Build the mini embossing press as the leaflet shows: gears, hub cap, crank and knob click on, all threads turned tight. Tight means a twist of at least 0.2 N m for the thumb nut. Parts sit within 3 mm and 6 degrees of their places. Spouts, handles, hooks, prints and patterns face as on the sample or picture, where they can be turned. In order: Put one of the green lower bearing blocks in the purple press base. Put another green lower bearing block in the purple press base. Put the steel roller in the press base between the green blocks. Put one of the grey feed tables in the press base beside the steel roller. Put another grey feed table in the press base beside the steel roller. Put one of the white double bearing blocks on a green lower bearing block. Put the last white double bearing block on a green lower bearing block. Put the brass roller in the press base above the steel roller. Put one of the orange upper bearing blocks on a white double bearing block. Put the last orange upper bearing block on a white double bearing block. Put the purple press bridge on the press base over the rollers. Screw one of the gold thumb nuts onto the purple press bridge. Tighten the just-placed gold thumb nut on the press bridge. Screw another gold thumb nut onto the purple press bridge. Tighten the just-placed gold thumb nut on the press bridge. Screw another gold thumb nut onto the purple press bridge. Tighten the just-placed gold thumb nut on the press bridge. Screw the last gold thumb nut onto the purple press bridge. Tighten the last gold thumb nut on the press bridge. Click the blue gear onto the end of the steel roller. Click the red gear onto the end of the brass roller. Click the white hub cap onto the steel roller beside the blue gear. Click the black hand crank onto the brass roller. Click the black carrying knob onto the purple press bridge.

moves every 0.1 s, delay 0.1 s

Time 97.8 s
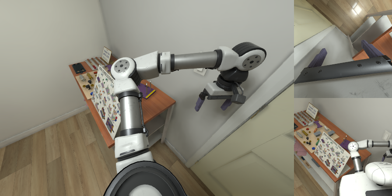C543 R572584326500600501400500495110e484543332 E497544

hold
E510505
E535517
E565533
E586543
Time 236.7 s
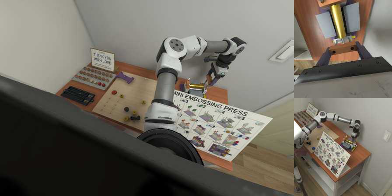C556 R607621373501600501512499599075e524552339 E522556

hold
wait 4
R500504500500500501500
R500507500
R500507500
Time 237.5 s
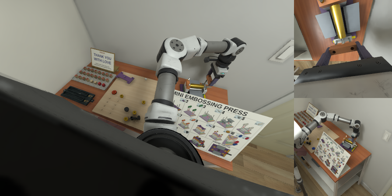C556 R607622373500600501512499599075e524552339 E522556

R500505500
R500505500
R500506500
R500508500
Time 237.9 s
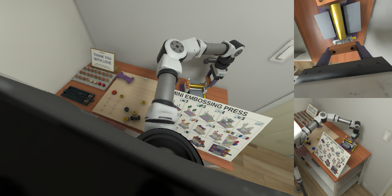C556 R607624373500600501512499599075e525554339 E522556

R500510500
R500511499
R501509499
R500506500
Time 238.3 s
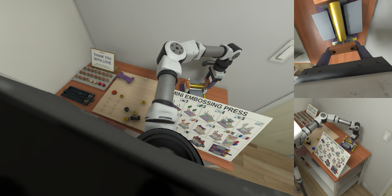C556 R607628373500600501512499599075e525555339 E522556

R500502500
hold
hold
hold
R500505500
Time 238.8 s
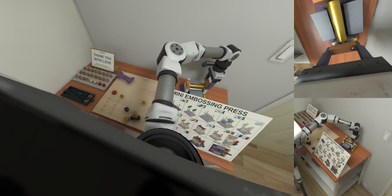C556 R607629373500600501512499599075e525556339 E522556

R500510500
R500512500
R500511500
R500509500
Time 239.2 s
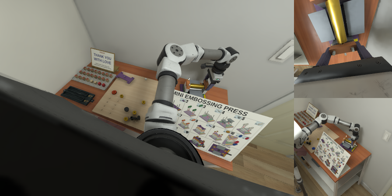C556 R607633373500600501512499599075e525558340 E522556

R500507500
R500504500
hold
hold
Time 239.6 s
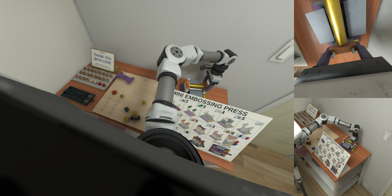C556 R607636373500600501512499599075e526559340 E522556

R500500500500500501510
hold
R500500500500500500500
hold
hold
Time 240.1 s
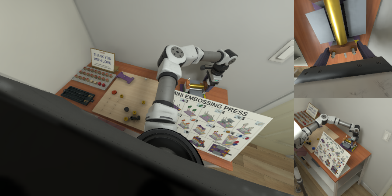C556 R607636373499600501512500599085e526559340 E522556

hold
R500492500
R500482500
R500472500
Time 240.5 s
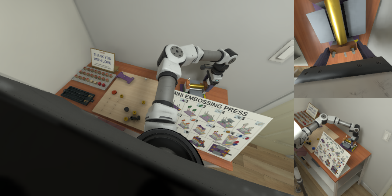C556 R607633373500600501512499599085e526559340 E522556

R498469501500500500479
R487472504500501500500
R473478507500502500500
R458487511500503500500e462491502
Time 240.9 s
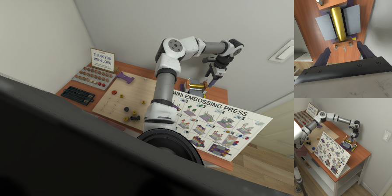C556 R604622374500600501513499599085e523553339 E522556

R449494513499504500500e455496502
R445499514499504500500
R444500514500504500500
R444501514500505500500
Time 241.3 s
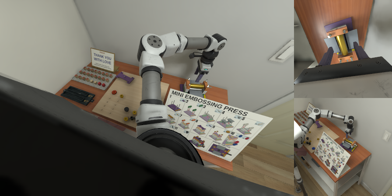C556 R583620379500600501518499598064e506550339 E522556

R444501514499505500500
R444501514499504500500
R444501514500504500500
R444501515500505500500
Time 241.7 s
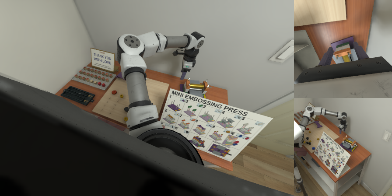C556 R560620385500600500524500597064e487549337 E522556

R444501515500505501500
R444502514500505501500
R444503514500505500500
R444503514500504500500
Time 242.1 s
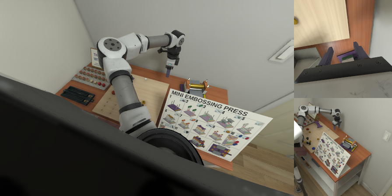C556 R536620391500600501531499595064e472549331 E522556

R444503514500504500500
R444503514500505500500
R444503514500505500500e477510488
R444503515500504500500
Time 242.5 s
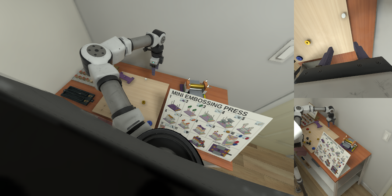C556 R513622396500600501538499593064e461550326 E522556

R445503515500504500500
R445504514500505500500
R444505514500505501500
R445508514500505501500
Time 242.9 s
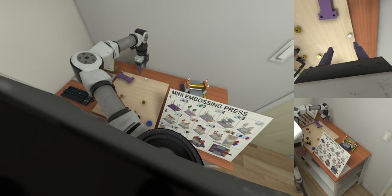C556 R490623402500600500544500590064e453554321 E522556

R446513514500505500500
R448519513500504500500
R450525512500504500500
R457529511500504501500
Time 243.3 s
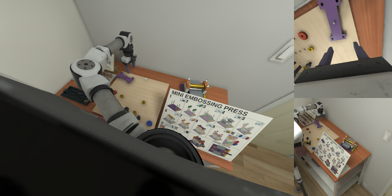C556 R468629408500600500549500587064e450560320 E522556

R464531509501504501500
R476526507
R485518504500501500500
R494509502500501500500
